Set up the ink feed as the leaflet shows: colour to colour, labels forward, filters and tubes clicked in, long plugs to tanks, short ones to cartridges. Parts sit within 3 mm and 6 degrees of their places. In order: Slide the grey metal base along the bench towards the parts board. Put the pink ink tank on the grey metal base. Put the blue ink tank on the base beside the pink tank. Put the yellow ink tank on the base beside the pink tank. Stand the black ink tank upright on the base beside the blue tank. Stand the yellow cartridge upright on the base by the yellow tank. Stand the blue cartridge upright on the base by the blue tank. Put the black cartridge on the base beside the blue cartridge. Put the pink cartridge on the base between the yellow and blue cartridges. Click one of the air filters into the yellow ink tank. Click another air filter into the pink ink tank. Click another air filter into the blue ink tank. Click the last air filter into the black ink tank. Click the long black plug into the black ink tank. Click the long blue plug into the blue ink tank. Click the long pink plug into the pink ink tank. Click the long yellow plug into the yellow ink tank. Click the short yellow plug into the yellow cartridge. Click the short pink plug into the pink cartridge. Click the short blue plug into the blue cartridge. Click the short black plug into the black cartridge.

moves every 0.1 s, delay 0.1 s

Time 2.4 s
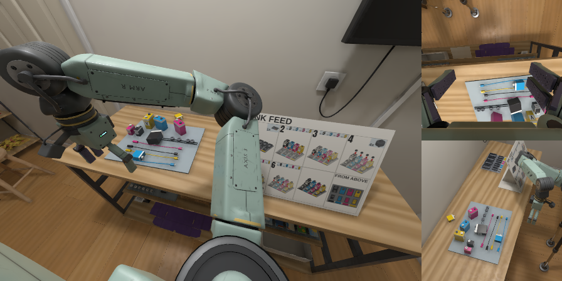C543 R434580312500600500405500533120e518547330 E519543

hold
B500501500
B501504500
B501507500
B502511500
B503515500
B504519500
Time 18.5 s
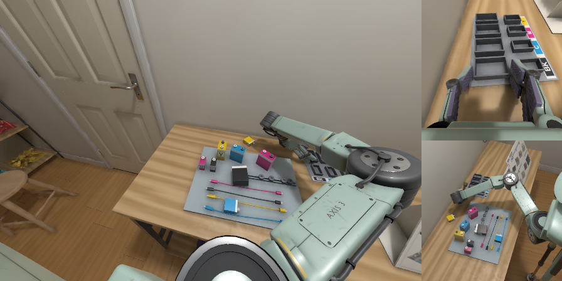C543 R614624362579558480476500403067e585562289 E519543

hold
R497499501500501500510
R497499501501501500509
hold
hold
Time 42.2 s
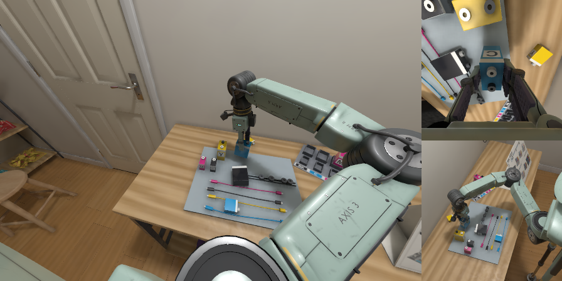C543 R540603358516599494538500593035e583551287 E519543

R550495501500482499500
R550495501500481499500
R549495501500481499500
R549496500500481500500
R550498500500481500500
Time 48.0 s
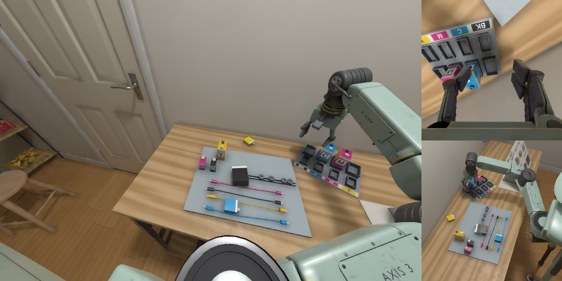C543 R605599360517598511443500582075e594560265 E519543

R445497501500514500500
R446497502501514500500
R447498502500513500500
R447499502500513500500
R446500502500513500500
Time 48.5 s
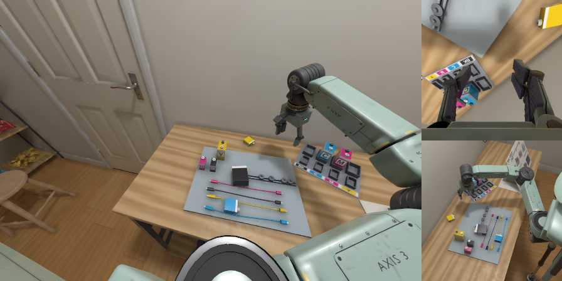C543 R577598361521597508465500594075e591555272 E519543

R446500501500514500500
R446501501500514499500
R447502502500513499500
R447502502500513500500
R447502501500514500500
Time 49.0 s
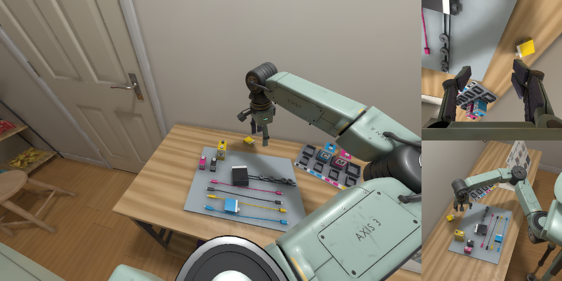C543 R548598362524597503489500599075e583550285 E519543

R448503501500513499500e479495532
R447504502500513499500
R451504502500512500500
R457504501500511500500
R463504501500509500500
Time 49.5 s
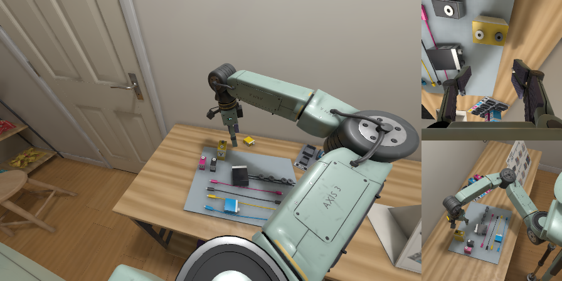C543 R522600363526597497512500599075e571547301 E519543

R471505501500507500500
R481504501500505500500
R491502500
hold
hold
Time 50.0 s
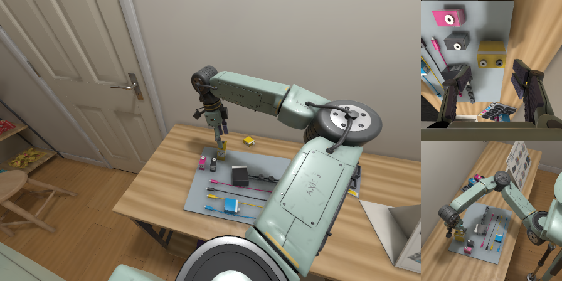C543 R514601363526596495520500598075e566547307 E519543

hold
R500506500
R500513500
R500520500
R500523500
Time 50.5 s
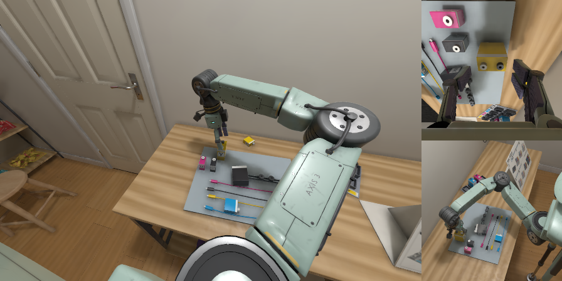C543 R514606363526596495520500598075e567549307 E519543

R500522500
R500517500
R500510500
R500505500
hold
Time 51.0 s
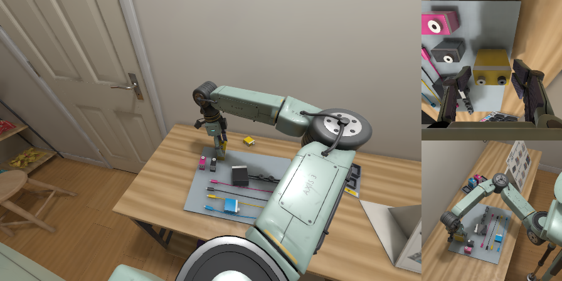C543 R514614363526596495520500598075e567552308 E519543

hold
R500500500500500500477
hold
hold
hold
hold
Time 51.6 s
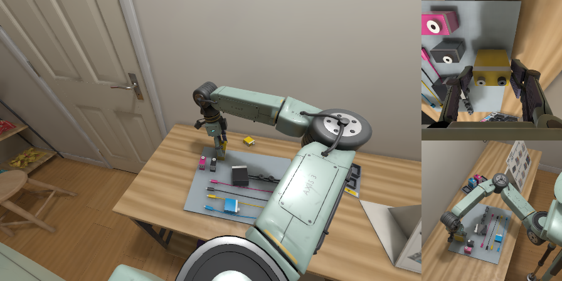C543 R514614363526596495520500598060e567552308 E519543

hold
hold
hold
hold
hold
R501485500
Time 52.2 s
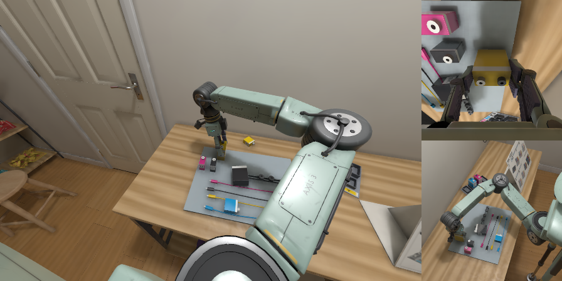C543 R514614363526596495520500598059e567552308 E519543

R504471499500501500490
R512470498500502500500
R524479496500504500500
R539490494499506500500
R551496492500509500500
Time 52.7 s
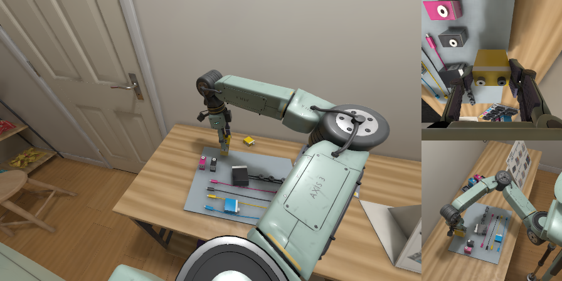C543 R521603362525597494523500597059e572547301 E519543

R557499491500510500500
R557500491500509500500
R557500492499509499500
R556500492500509499500
R557500491500510499500
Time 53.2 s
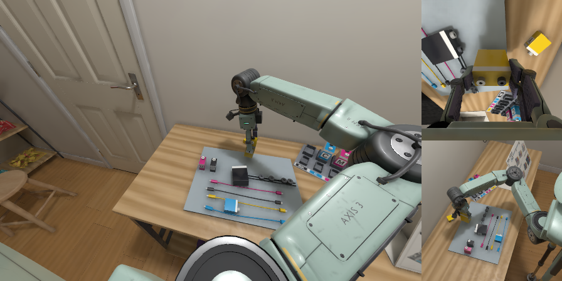C543 R550603357524597489540500592059e583549285 E519543

R556500491500509500500
R558500491500510500500
R557501491500509499500
R558501491500509499500
R557500491500509499500
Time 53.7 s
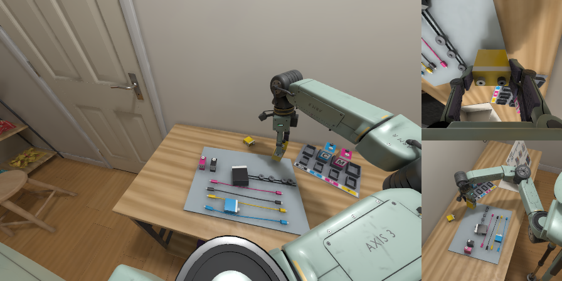C543 R580603352522597485555500584059e589551273 E519543

R557500490500509499500
R556501488500508499500
R555502483500505500500
R552503479500502500500
R552504475500501499500
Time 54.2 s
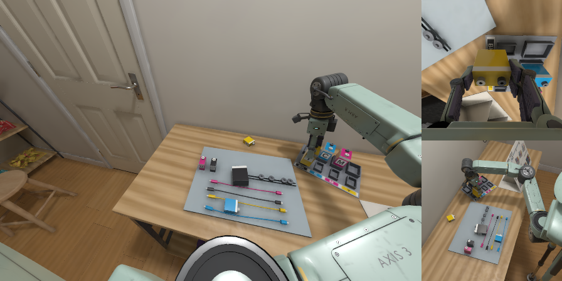C543 R610604345519597482565501576059e592553265 E519543

R550504475
R551504475
R551504477
R550504484
R548503494
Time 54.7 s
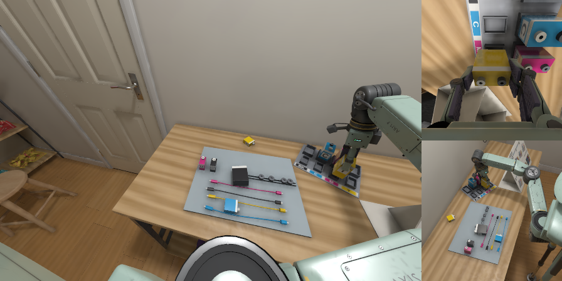C543 R636607333519597482566501575059e593556259 E519543

R540503510
R532503522
R523502526
R517501523
R509500514
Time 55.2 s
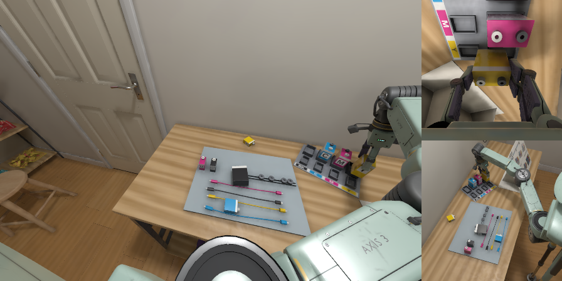C543 R654608339519597482566501575059e589561279 E519543

hold
R499499502
hold
hold
hold
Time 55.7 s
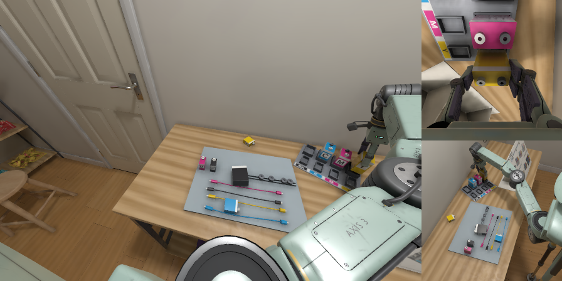C543 R656608341520596482565500576059e589561281 E519543

R499499501
hold
R499499501
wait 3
R500502500
R500505501
